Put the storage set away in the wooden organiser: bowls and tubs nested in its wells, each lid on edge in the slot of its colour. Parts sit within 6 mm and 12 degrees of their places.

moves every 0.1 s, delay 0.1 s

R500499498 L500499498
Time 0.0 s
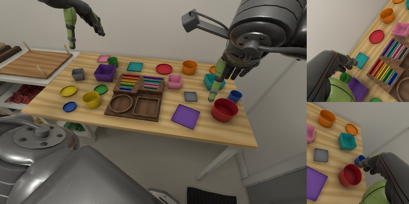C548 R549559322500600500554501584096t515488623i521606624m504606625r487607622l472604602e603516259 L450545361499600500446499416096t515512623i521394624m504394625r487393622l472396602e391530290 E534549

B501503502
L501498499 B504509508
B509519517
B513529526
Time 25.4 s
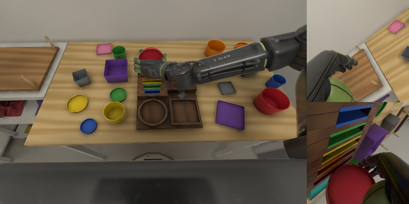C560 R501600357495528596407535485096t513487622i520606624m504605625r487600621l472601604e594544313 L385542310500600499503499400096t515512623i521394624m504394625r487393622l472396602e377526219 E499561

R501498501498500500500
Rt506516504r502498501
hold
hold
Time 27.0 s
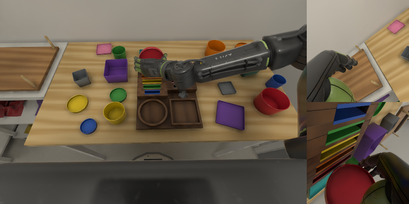C560 R501599357495529596407535485096t516487623i521606624m504605625r487600622l472601604e595543312 L385542310500600499503499400096t515512623i521394624m504394625r487393622l472396602e377526218 E499561

R501498493498500500500
R501499493498500500500
R500500496t498516503
R501501501
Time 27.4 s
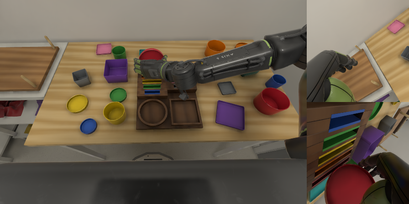C560 R501598355495532595407534484096t516487623i521606624m504605625r487600622l472601604e595542312 L385542310500600499503499400096t515512623i521394624m504394625r487393622l472396602e377526218 E499561

R501502503
R501503504
R501503502
R501502499501500500500
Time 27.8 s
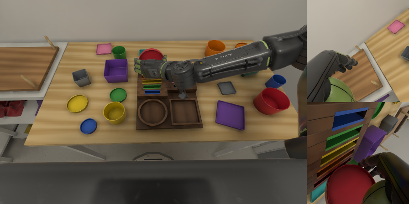C560 R501600356495532595407534484096t514487622i521606624m504605625r487600622l472601604e595543312 L385542310500600499503499400096t515512623i521394624m504394625r487393622l472396602e377526218 E499561

R501503497502500500500
R501504496504500500500
R501505496505500500500t501516504
R501505496505500501500
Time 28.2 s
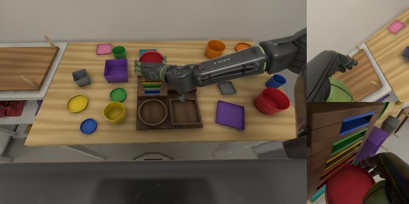C560 R501602356495528596407534485096t514487622i521606624m504605625r487600622l472601604e595546312 L385542310500600499503499400096t515512623i521394624m504394625r487393622l472396602e377526218 E499561

R501505496505500501500
R501504497504500500500
R501503498t500515504
R501502499501500500500t500507502i500496501m500497500
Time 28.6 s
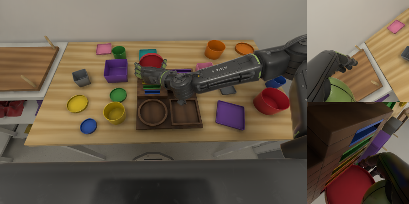C560 R501604355495522597407535488096t515487622i521606624m504605625r487600622l472601604e595551312 L385542310500600499503499400096t515512623i521394624m504394625r487393622l472396602e377526218 E499561

R501500499t500499500i500501500m500501500r500501500
Rt500498499i500503498m500503500r500503500l500502498
Rt500497499i500505497m500505499r500505500l500505497
Rt500492496i500505496m500509496r500512496l500508495
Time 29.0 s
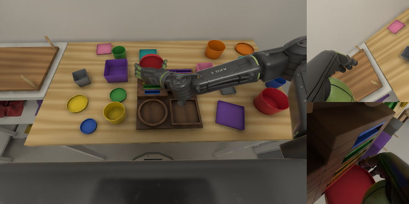C560 R501604355495522597407535488096t515484622i521608623m504607625r487602622l472601604e595552312 L385542310500600499503499400096t515512623i521394624m504394625r487393622l472396602e377526218 E499561

Rt500494496i500511492m500506496l500507496
Rt500498498i500509494m500503498l500505497
Ri500501500
Ri500496503l500501499
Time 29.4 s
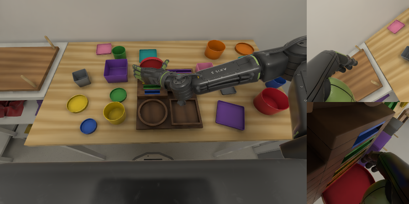C560 R501604355495522597407535488096t515479619i521618617m504614621r487613618l472610598e595552312 L385542310500600499503499400096t515512623i521394624m504394625r487393622l472396602e377526218 E499561

Rt500501500
Ri500498501l500501499
Rt500501500l500503498
hold
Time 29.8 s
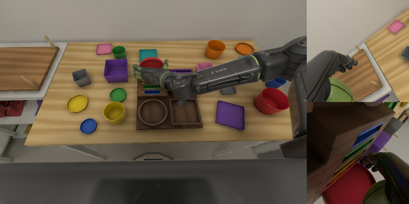C560 R501604355495522597407535488096t515480619i521613620m504614621r487613618l472608600e595552312 L385542310500600499503499400096t515512623i521394624m504394625r487393622l472396602e377526218 E499561

hold
R501498498
R502494493
R505490486498501501500t500499500r500501499e504491499
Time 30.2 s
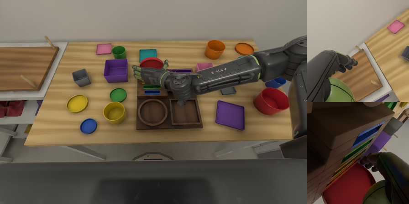C560 R502603353495522597407535488096t515481619i521613620m504614621r487613618l472612597e596551312 L385542310500600499503499400096t515512623i521394624m504394625r487393622l472396602e377526218 E499561

R516487476493503502500e514485494
R528487468487506504500e526483487
R542493468480509507500e539485476
R552500473475511509500e547484464
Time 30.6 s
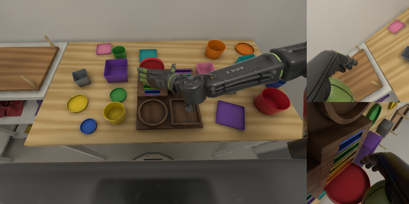C560 R510599343499535594405529489096t515480619i521613620m504614621r487614617l472612597e602546309 L385542310500600499503499400096t515512623i521394624m504394625r487393622l472396602e377526218 E499561

R557504476474512509500e550483455
R557506477473512509500e546483449
R555507477473511509500e542484444
R553505478474511510500e535483442
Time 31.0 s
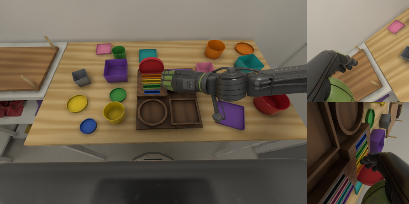C560 R534603333507568573401514497096t515480619i521613620m504614621r487614617l472612597e622540291 L385542310500600499503499400096t515512623i521394624m504394625r487393622l472396602e376526219 E499561

R549505480476511509500e526488447
R544505484478510508500e519499453
R542505486479509507500e517514454
R546506485478509508500e515524451
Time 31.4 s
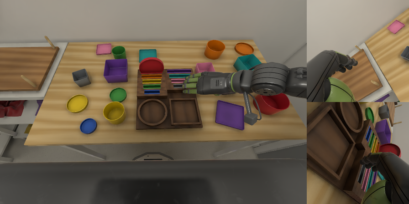C560 R554606325507589545400504508096t515480619i521613620m504614621r487614617l472612597e635535269 L385542310500600500503500400096t515512623i521394624m504394625r487393622l472396602e376526219 E499561

R551507482476510508500e510524453
R553508481476510508500e506518461
R551507482477510508500e503513471
R539505487482508506500e502507483
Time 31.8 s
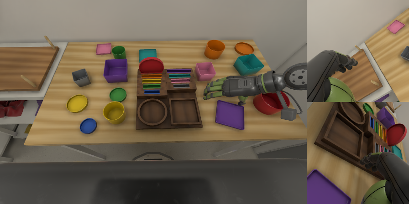C560 R575610316500599511403497522096t515480619i521613620m504614621r487614617l472612597e640545249 L385542310500600499503499400096t515512623i521394624m504394625r487393622l472396602e376527219 E499561

R525504492488505503500e501503493
R513503496493502501500e500500498
hold
hold
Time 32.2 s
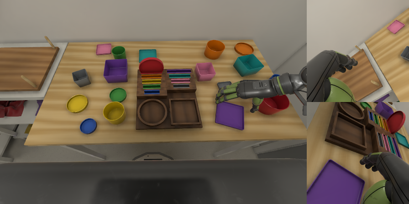C560 R584611312495600496404497529096t515480619i521613620m504614621r487614617l472612597e640547244 L385542310500600499503499400096t515512623i521394624m504394625r487393622l472396602e376526219 E499561

hold
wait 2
R500500502
hold
hold
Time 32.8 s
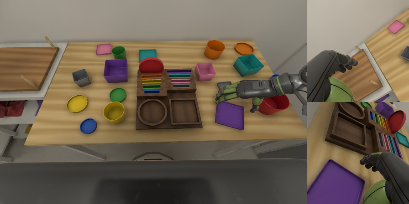C560 R584611313496600496404497529096t515480619i521613620m504614621r487614617l472612597e640547244 L385542310500600499503499400096t515512623i521394624m504394625r487393622l472396602e376526219 E499561

hold
R501504501
R502509501500501499500
R503515501
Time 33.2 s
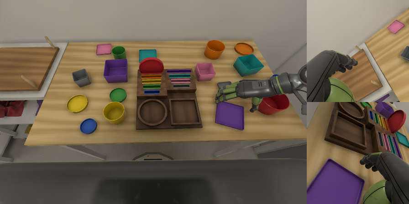C560 R584612313496600496404497529096t515480619i521613620m504614621r487614617l472612597e640547245 L385542310500600499503499400096t515512623i521394624m504394625r487393622l472396602e376526219 E499561

R503518501500500499500
R502516501
R500511501
R500505500
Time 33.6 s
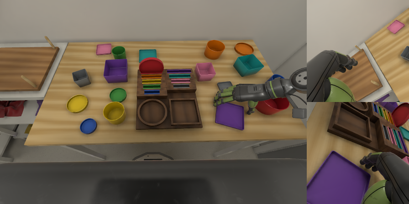C560 R586619314497600496404499529096t515480619i521613620m504614621r487614617l472612597e640546247 L385542310500600499503499400096t515512623i521394624m504394625r487393622l472396602e376526219 E499561

hold
hold
Rt500505503i500494504m500494504r500495503l500490506
Rt500513505i500488505m500488504r500489505
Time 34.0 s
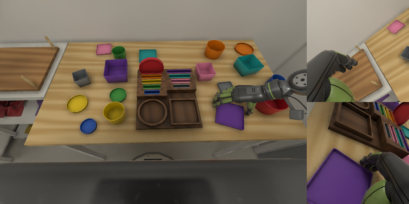C560 R586621314497600496404499529096t515480619i521613620m504614621r487614617l472612597e640546248 L385542310500600499503499400096t515512623i521394624m504394625r487393622l472396602e376526219 E499561

Ri500488504m500488503r500489504l500493505
Rt500506502i500497501m500498500r500493502
Rt500511503i500496502m500501500r500498501
Rt500518504i499494502m500499500r500497501
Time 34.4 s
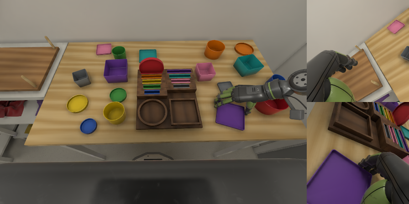C560 R585620314497600496404498529096t515485622i521606624m504606624r487605621l472603603e640546248 L385542310500600499503499400096t515512623i521394624m504394625r487393622l472396602e376526219 E499561

Ri499492503
Ri500490503m500496501r501497501l500499501
Rt499515503i500490503r501496501
hold
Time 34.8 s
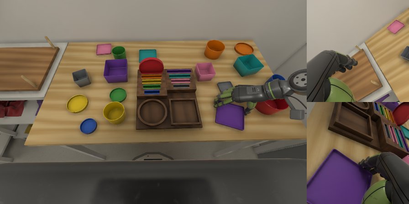C560 R586620314497600496404498529096t516488623i521607624m504607624r487607621l472602604e640546248 L385542310500600499503499400096t515512623i521394624m504394625r487393622l472396602e376526219 E499561

hold
R499494501
R498485502502499499500
R492472507507497498500
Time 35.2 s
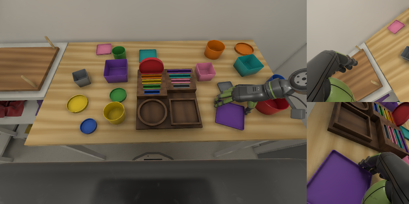C560 R585619314497600496404498529096t515487622i521606624m504607625r488606621l472600605e640546248 L385542310500600499503499400096t515512623i521394624m504394625r487393622l472396602e376526219 E499561

R484463514512496496500
R475461521518494494500
R469463526524492492500
R465468530526492493500
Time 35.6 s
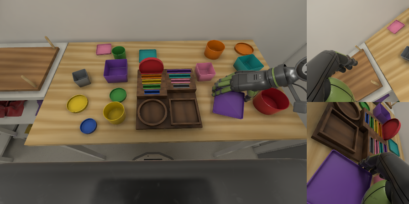C560 R577604321503598518402499521096t515487622i521606624m504607625r488606621l472600605e640546248 L385542310500600499503499400096t515512623i521394624m504394625r487393622l472396602e376526219 E499561

R463472532527492494500
R462476533527491494500
R461479535527491495500
R461482535528491496500
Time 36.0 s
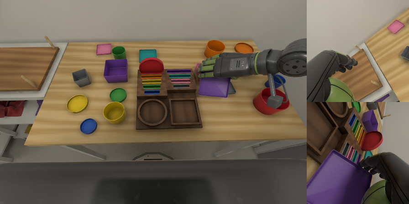C560 R561592336507583555400502509096t515487622i521606624m504607625r488606621l472600605e638541258 L385542310500600499503499400096t515512623i521394624m504394625r487393622l472396602e376526219 E499561

R461484534528491496500
R462487531527492496500
R464492528527492496500
R468502523525492497500
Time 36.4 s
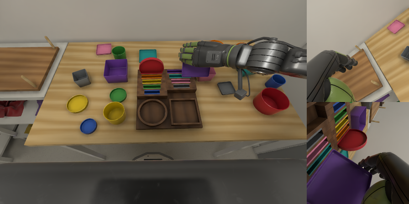C560 R543584351502554584400506498096t515487622i521607624m504607625r488606621l472600605e633538275 L385542310500600499503499400096t515512623i521394624m504394625r487393622l472396602e376526219 E499561

R473511519522493499500
R483516514515496500500
R494516510508498500500
R501510505
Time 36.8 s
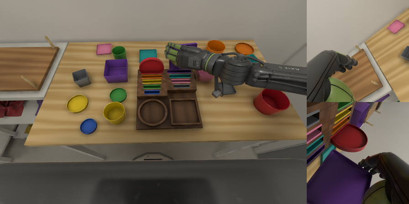C560 R532588358494530595401509491096t515487622i521607624m504607625r488606621l472600605e627551285 L385542310500600499503499400096t515512623i521394624m504394625r487393622l472396602e377526218 E499561

R502504501
hold
hold
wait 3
R502499499
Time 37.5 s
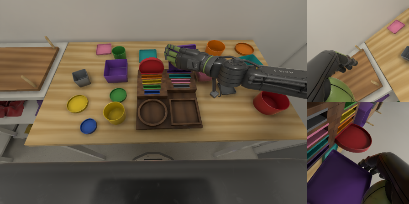C560 R532590360494529596401509491096t515487622i521607624m504607625r488606621l472600605e626554285 L385542310500600499503499400096t515512623i521394624m504394625r487393622l472396602e377526219 E499561

hold
hold
R501499499t498515504m501497501r499496501
hold
R501500499
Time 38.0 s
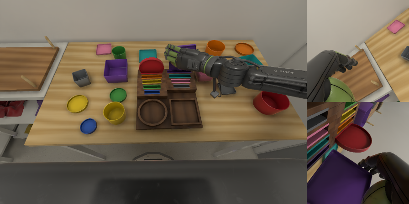C560 R532590359494529596401509491096t515487622i521606624m504607625r487606621l472600605e626554285 L385542310500600499503499400096t515512623i521394624m504394625r487393622l472396602e376526219 E499561

R500502499499500500500
R500504499498500500500
R499504500498500499500
R500505500
